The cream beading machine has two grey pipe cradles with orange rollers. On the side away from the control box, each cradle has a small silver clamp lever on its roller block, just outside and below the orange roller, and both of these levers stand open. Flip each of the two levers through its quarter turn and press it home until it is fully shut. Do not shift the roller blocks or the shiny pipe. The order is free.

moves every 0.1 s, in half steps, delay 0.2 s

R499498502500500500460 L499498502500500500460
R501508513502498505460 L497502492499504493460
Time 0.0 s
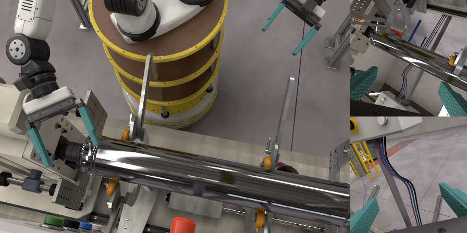C570 R432695292539529413408504461110e432644430 L570736391437526427577527443110e562655476

R505524530505494513460 L494506474499510482460
R507536542507490520500 L492510462500514474500
R507542546510488524460 L492514456500516468500
R506544548509488525460 L491514453500516468460
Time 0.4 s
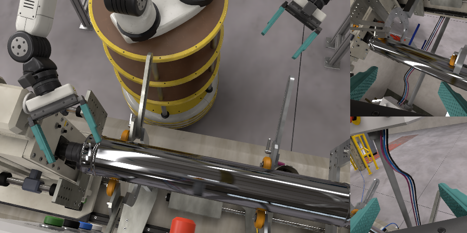C570 R433700298539536415410497457085e433643433 L569737386435533431576518437089e562656473

R508548549511488526460 L491514453500516468460
R508546549512486524460 L491516453500516468460
R508546549510486524474 L493516454500516468471
R507548546509488525500 L493516454498516467500
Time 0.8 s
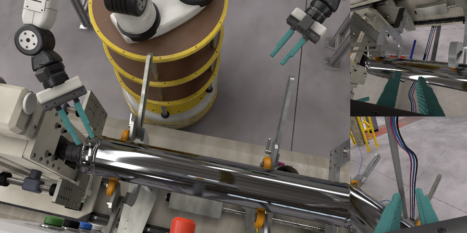C570 R435711308539549422416484448005e434642438 L568741375437549440569499428008e560656467

R507548546511488526500 L493516454498516467500
R507548546512488524500 L494516452500516468500
R505548545512488524500 L496518453500516468500
R505550545511488526500 L495518455498516467500
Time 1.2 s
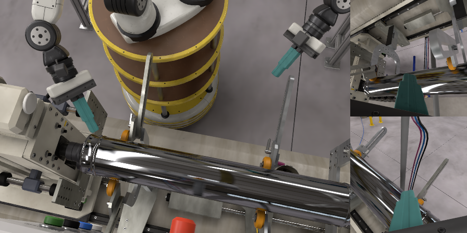C570 R437722318535562430425473439000e436642442 L566745364444564448557483419000e559657460

R503550545509488525500 L495518455498516467500
R504550543510488524500 L495518455499516465500
R504552543512488524500 L497518455499516465500
R504552543511488526500 L498520454500516468500
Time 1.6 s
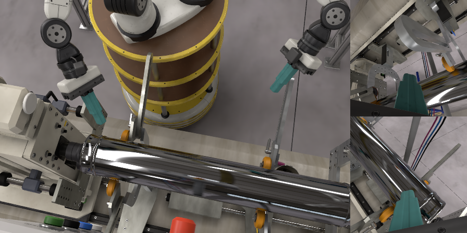C570 R438733327528573438438465430000e437642445 L565750353455577454539470413000e556658453

R504550543511488526500 L498522454500516468500
R502550542510488524500 L497522455498516467500
R503552540510488524500 L497520455498516467500
R501552539511488526500 L497522455500516468500
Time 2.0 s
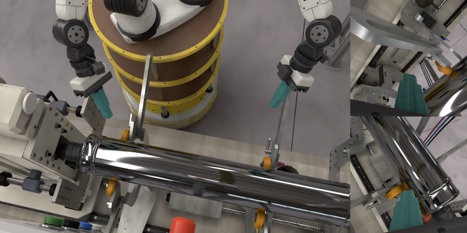C570 R439745336519582446452460422000e439642447 L565755342470586459519463409000e552660444

R501552539511488526500 L497524455500516468500
R502552538509488525500 L497522455498518467500
R502552538509488525500 L499522456498518467500
R501548535510490524500 L499522461500514470500
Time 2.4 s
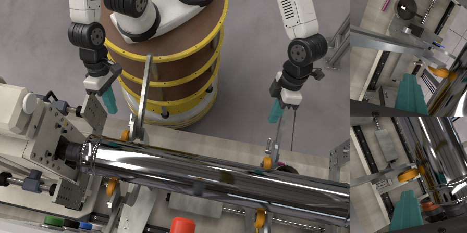C570 R440757344506588454468458415000e442641445 L564760332487591461497461408000e546663435

R500542530508492518500 L498520467498512473500
R500526522505494513500 L498512478499508482500
R500508511 L499504493499504491500
hold
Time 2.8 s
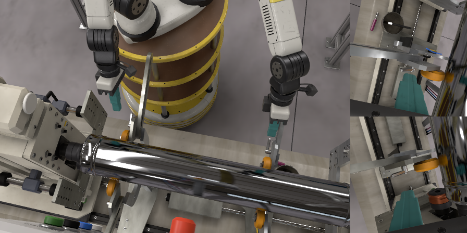C570 R440766350496591459480459411000e446641440 L564764324500592462481462409000e540666427

hold
L501498503
hold
R498498504
R498496506
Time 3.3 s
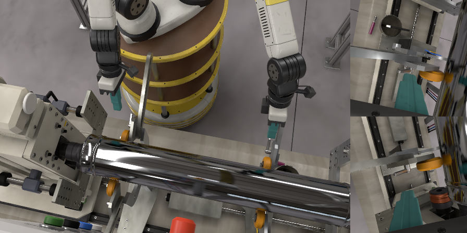C570 R440766350496591459480459411000e446641440 L564764323502592461480462410000e540666427

R498496506
hold
hold
R530510501509496489500 L500516506504498500500
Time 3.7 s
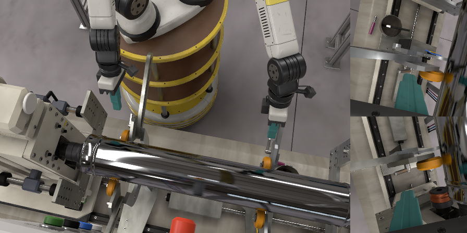C570 R440766350496591459480459411000e446641441 L564764324501592461480462410000e540666427

R555522497517492479500 L499534508507498499500
R544532492517494485500 L497540501510500498500
R521536496511498494500 L498538499510500498500
R510536502 L500536504
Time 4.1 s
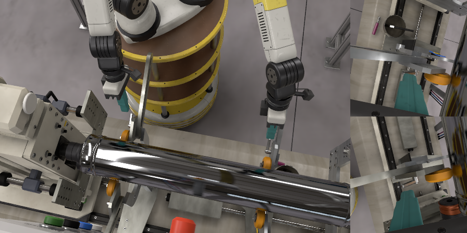C570 R448771349506595468480470407000e439642432 L564771324503594466480467408000e539668424

R504536510501500498500 L502536512
R502532510 L502536512
R501532503 L502538505
R500534496 L501538498
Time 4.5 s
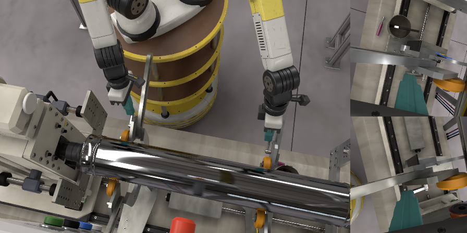C570 R449778350507595470480472406000e433644424 L564778325503595468480469407000e539671421

R499536493 L499540493
R497534486 L497538486
R497532481 L495538481
R495530474 L494538472
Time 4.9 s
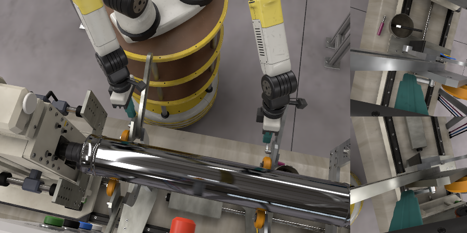C570 R449785350507595470480472406000e429647416 L564784325503595468480469407000e540674418

R493528469e482520456 L492536466
R494522472 L493530469
R495518474
R495516476 L494524472
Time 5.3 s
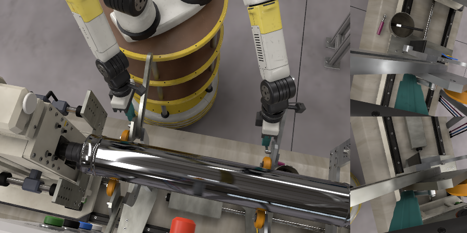C570 R449787348507595471480472406000e427649411 L564787323503595469481470406000e540677415

hold
hold
R490514466 L490526461
R489516454 L486528451
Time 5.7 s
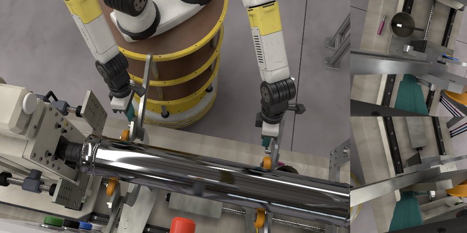C570 R449788348507595471480473406000e426650411 L564787323503595470480471406000e540678415

R487514447 L484526444
R487508447 L482524443
R486506449 L483520447
hold
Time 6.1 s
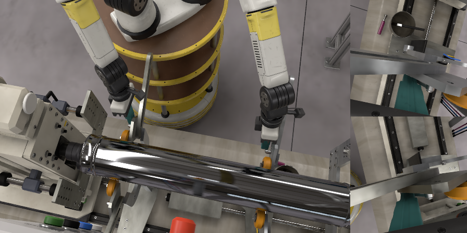C570 R449789346508596474481476405000e423652407 L563789321504596473481474405000e538681411

L483518447
hold
R500504496500500500500 L500504496500500500510
L500504496500500500505
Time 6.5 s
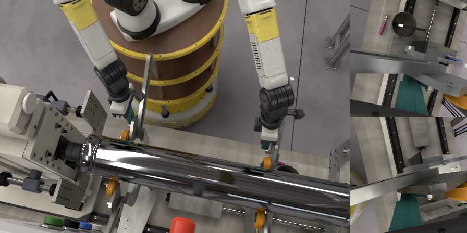C570 R449789346508597475481477405000e422652407 L563789321504596474481475405000e538682411

hold
hold
R499504493 L499504491
R498504488 L499502482
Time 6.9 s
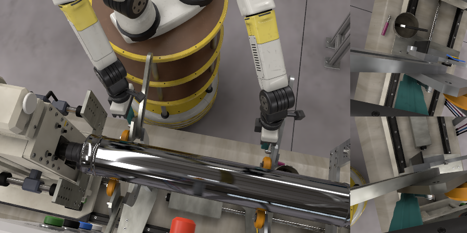C570 R449789346508597476481478404000e423651408 L564789322504597476481478404007e538680411

R494508472491502501500 L493506469485502500500
R492510456487502501500 L490510457476502501500
R490508455487502499500 L492512462482502501500
hold
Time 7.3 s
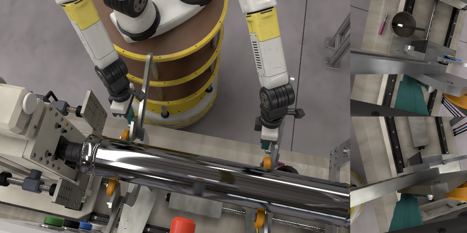C570 R449789346507596473481475405000e425651408 L563789321503595469481471406000e539679413

R492508456
R490508455
hold
hold
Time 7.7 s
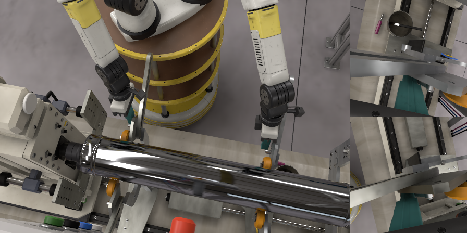C570 R449789346507596472480474405000e425651408 L563789321503595469480470407000e539680413

L491512459
L489514454
hold
L489514452
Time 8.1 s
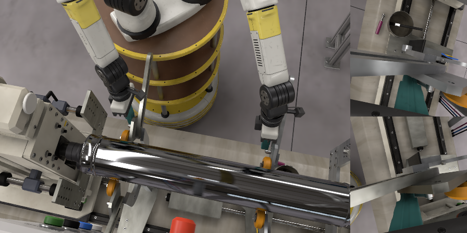C570 R449789346507596473480475405000e425651407 L563789321503595470480471406000e539680412

hold
hold
R498502480 L496506479
R504492506 L501494503
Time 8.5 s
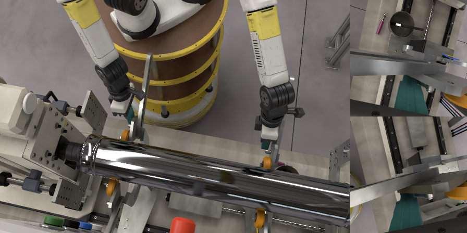C570 R449789346507596473480475405000e425651407 L563789321503596471480472406000e539681412

R506474526 L503476523
R504456538496500500540 L503458536491500501540
R497450540497500501540 L503450540494500500540
R494454536498500499540 L503452534496500500540
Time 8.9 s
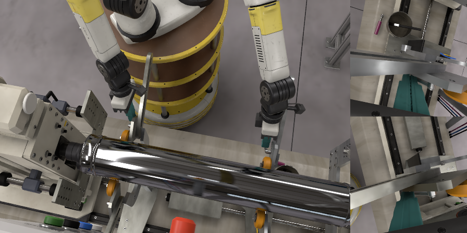C570 R450785350507595470479472406000e430646418 L564785324503594466480467408000e540673419

R491458527498498499540 L505458526497500501540
R493460523499498502540 L504460521500500500540
R489444526499500502540 L502444520498500499540
R483420532498500499540 L504420528497500501540
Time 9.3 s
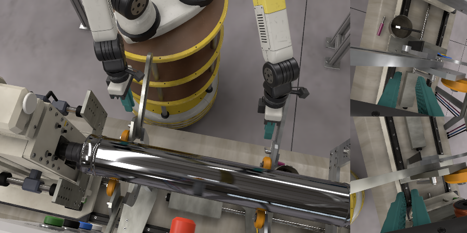C570 R448775356506595469480470407034e440642433 L565775331503593464480465408041e540666427

R484410534496500498540 L504412532497500501540
R485420531496500500537 L504420528497500501529
R489446521 L503446519
R494478510
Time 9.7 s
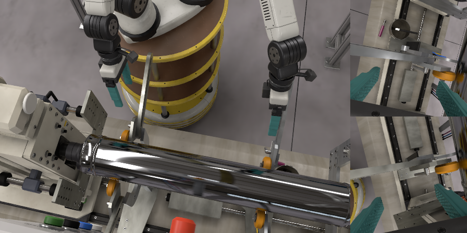C570 R445758363507594466480467408110e450642457 L566758337502592462480463409110e539658438

L500496500
hold
hold
R499498502
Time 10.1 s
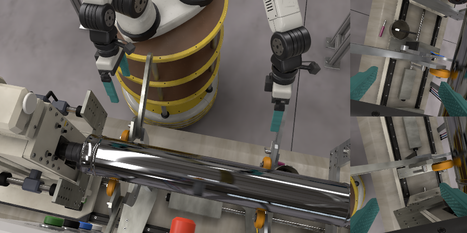C570 R445755364506594466480468407110e452643460 L566755337502593462480463409110e538657440

L498498504
L500496504
L500496504
hold
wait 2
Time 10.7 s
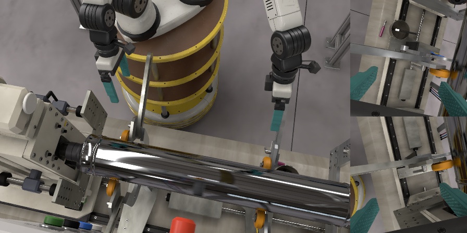C570 R445755364506594466480468407110e452643460 L566755338502593462480463409110e538657440

hold
hold
hold
hold
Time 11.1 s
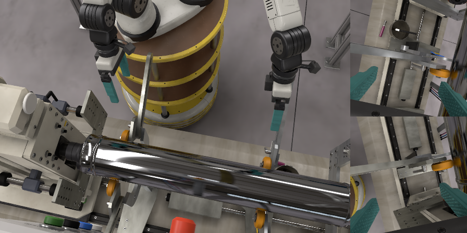C570 R445755364506594466480468407110e452643460 L566755338502593462480463409110e538657440

hold
hold
hold
hold
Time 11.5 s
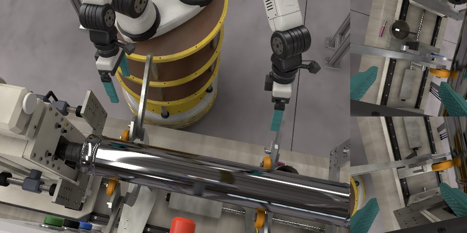C570 R445755364506594466480468407110e452643460 L566755338502593462480463409110e538657440

done
